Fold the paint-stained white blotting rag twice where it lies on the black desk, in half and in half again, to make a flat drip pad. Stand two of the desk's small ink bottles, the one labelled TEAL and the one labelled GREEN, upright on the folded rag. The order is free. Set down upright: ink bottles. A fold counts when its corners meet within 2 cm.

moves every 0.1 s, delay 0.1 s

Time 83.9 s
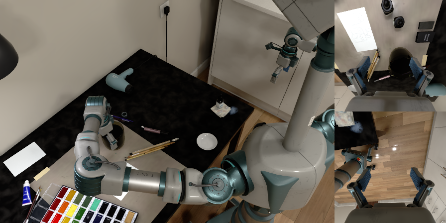C550 R633747508500600500572500570096e699700464 L438765433501600500429501570096e450695355

L479501495500494501500e500501505
L490498499500497501500e500501505
L498498500
hold
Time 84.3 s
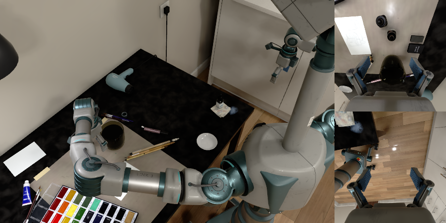C550 R632747508500600500572500570096e699701464 L429766432501600500423501564096e450696355

hold
hold
hold
L502498500
hold
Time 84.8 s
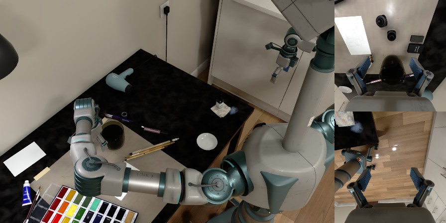C550 R633747508500600500572500570096e699701464 L430766432500600500423501564096e450696356

L502498500
hold
hold
hold
L496500494500499500482
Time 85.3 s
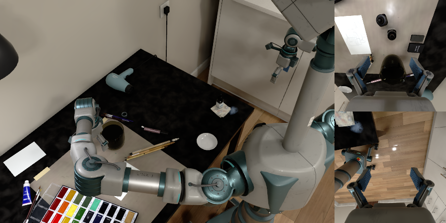C550 R633747508500600500572500570096e699701464 L430766432500600500423500564096e450696356

L491502488500497501460
L486506481501495501460
L484511479501495500460
L489520485500497500473
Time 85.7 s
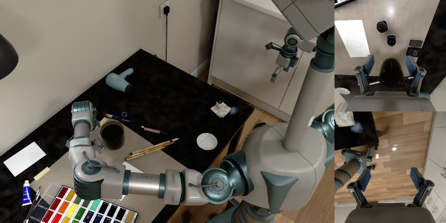C550 R633747508500600500572500570096e699701464 L426767428499600500421499561071e449697352

L495526493
L499528498
L501526499
L502521499
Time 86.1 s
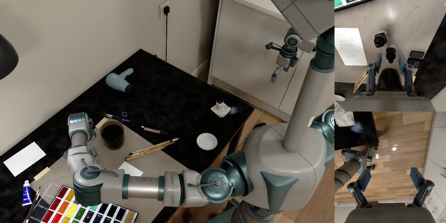C550 R632747508500600500572500570096e699701464 L423778424500600500419500559044e449701351

L501517499
L501514499
L501511499e500500508
L501505499e500500506
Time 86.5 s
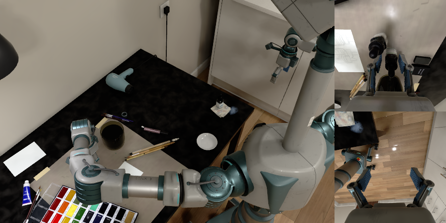C550 R632747508500600500572500570096e699701464 L423787424500600500419500559044e449704353

Le500501503
hold
L501498499500500500471
hold
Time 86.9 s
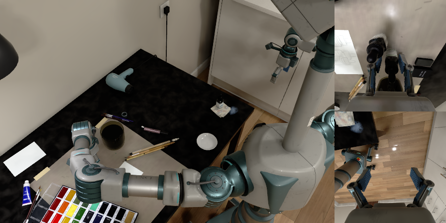C550 R633747508500600500572500570096e699701464 L423789424500600500419500559044e449704354

hold
hold
hold
hold
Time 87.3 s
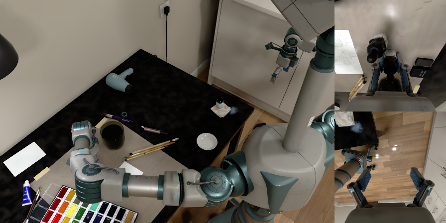C550 R633747508500600500572500570096e699701464 L423789424500600500419500558029e449704354

L500489500
L500479500
L501467500
L501459499
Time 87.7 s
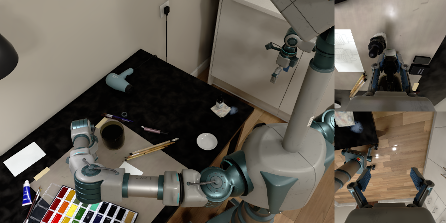C550 R632747508500600500572500570096e699701464 L423785424500600500419500559029e449703353

L504456500
L509458502500501500500
L520467505500508500500e501489501
L531477508500517499500e501490503
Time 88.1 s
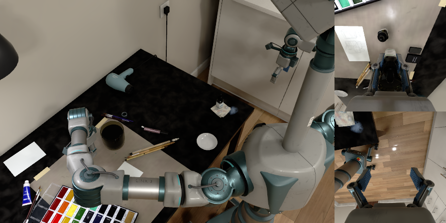C550 R632747508500600500572500570096e699701464 L425767424499600501419499559029e449699349

L542487511500522499500e501492505
L548495513500524500500
L551498513500524500500
L552498513500524499500
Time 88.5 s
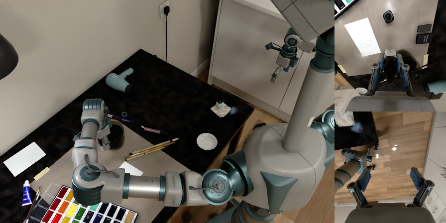C550 R633747508500600500572500570096e699701464 L441762429499600501440499580029e450695349

L552499514500525499500
L551499515500525499500e502493525
L550499517500525499500e504491531
L550499518500524499500e505493534
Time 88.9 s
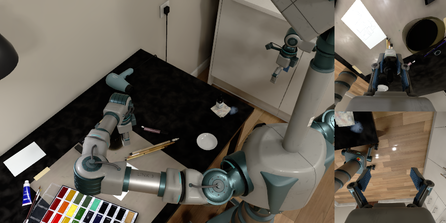C550 R633747508500600500572500570096e699701464 L463762435499600500473499596029e450693357

L549499520500519499500e507493537
L548498522500514499500
L547499523500512499500
L546499524501512499500
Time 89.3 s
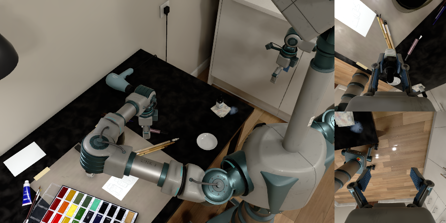C550 R633747508500600500572500570096e699701464 L484762443499600500503500600029e453689372

L545499525501511499500e517496542
L545500526501511499500e521496544
L544499527501511499500
L544499526501512500500
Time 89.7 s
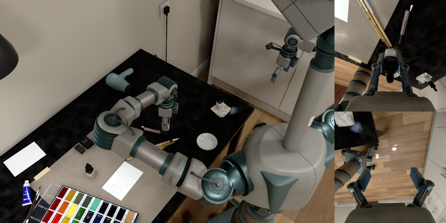C550 R633747508500600500572500570096e699701464 L505762455500600500520500598029e461687390

L544499526500512500500
L544499527501511500500
L544499526501511499500e532503536
L543499526501512499500e535502534
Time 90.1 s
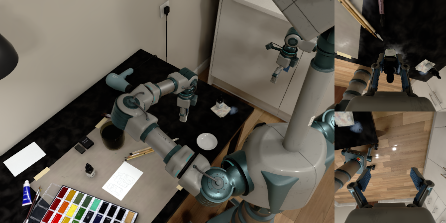C550 R633748508500600500572500570096e699701464 L524762466500600499537501593029e473688408

L543498526501512499500
L543499526501511500500
L544498527501511500500
L544499526501512500500
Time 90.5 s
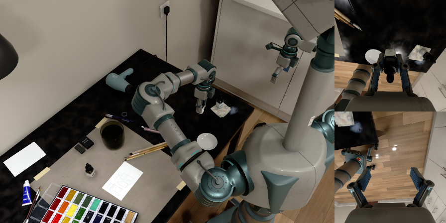C550 R633748508500600500572500570096e699701464 L544762478500600499553500585029e489690422

L543499526501512500500
L542499526501511499500
L541499525501510499500
L537499523502510500500
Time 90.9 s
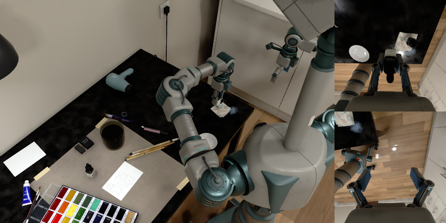C550 R633748508500600500572500570096e699701464 L563763490500600499567501574029e509695432

L527498517502508500500
L517498510501505500500
L506498504
L500498500
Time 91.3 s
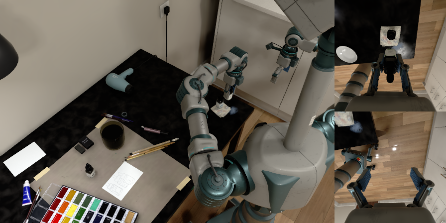C550 R633748508500600500572500570096e699701464 L577763498500600499575500566029e525698436

hold
L499498498
hold
hold
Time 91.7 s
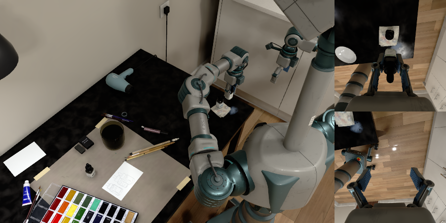C550 R633747508500600500572500570096e699701464 L577763498500600500575500566029e526699436

L499498498
L498498497
hold
hold
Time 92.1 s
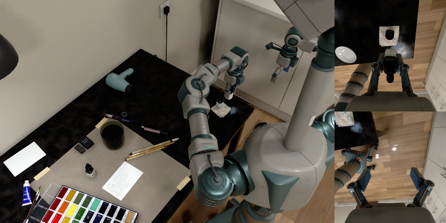C550 R633748508500600500572500570096e699701464 L577763498500600500575500566029e525698436

hold
L499507498
L499516498501500500500
L500526498
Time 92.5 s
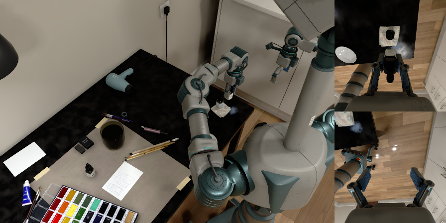C550 R633747508500600500572500570096e699701464 L576764498500600500575500566029e525699436

L500531499
L500532498
L500527498
L500519498
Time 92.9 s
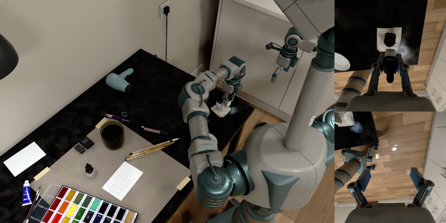C550 R633748508500600499572500570096e699701464 L576778498500600500575500566029e526707437

L499512498
L499509498
L499509498
L500508498
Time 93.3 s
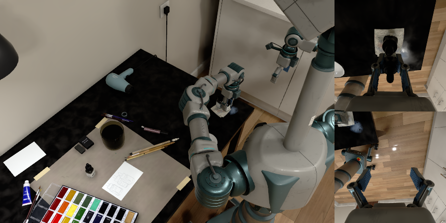C550 R633747508500600500572500570096e699701464 L576785498500600500575500566029e527711437

L500507498
hold
hold
hold
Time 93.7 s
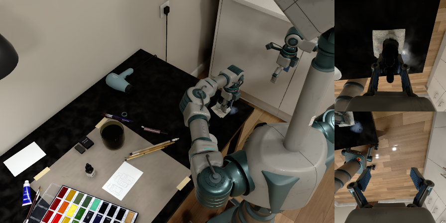C550 R633747508500600500572500570096e699701464 L576788498500600501575500566029e528713437

hold
L499498499
hold
hold
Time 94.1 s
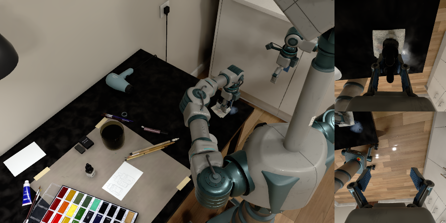C550 R633748508500600500572500570096e699701465 L576788498500600501575500566029e528713437

L500499498
hold
L499498498
hold
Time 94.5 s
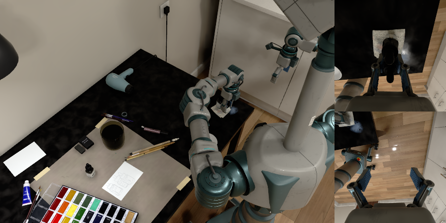C550 R633747508500600500572500570096e699701464 L576788498500600500575500566029e528713437

hold
hold
L500499498500500500521
hold
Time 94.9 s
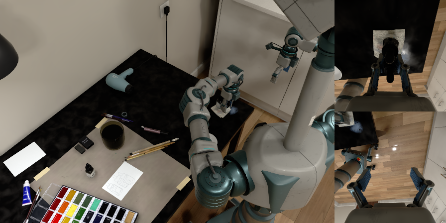C550 R633748508500600500572500570096e699701464 L576788498500600500575500566029e527713437

hold
L499498499
hold
hold
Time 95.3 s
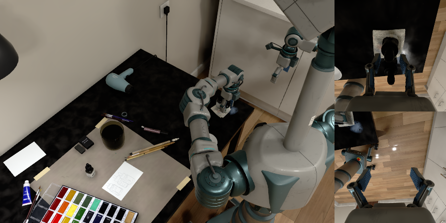C550 R633748508500600500572500570096e699701464 L576788498500600500575500566050e527713437

L500496498
L500491498
L499483498500500500503
L499471498
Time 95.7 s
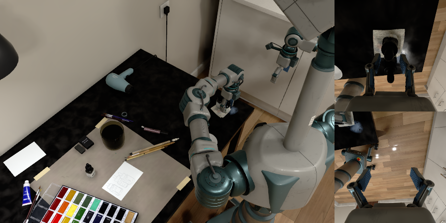C550 R633748508500600500572500570096e699701464 L576786498500600500575500566050e527712437

L499462498500500500504
L499458498
L499458496500500500513
L494460490
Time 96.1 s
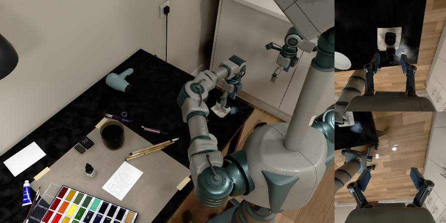C550 R633748508500600500572500570096e699701464 L576772498500600500575500566054e525704436

L489464481500500500527
L485472473
L483479471499500500522
L486486476
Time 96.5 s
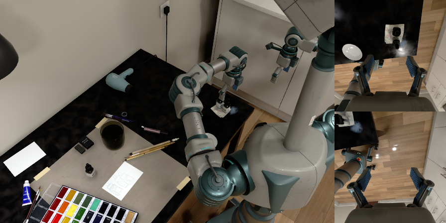C550 R633748508500600499572500570096e699701464 L573757491500600501575499566089e515693434

L492491484
L497496492
hold
hold
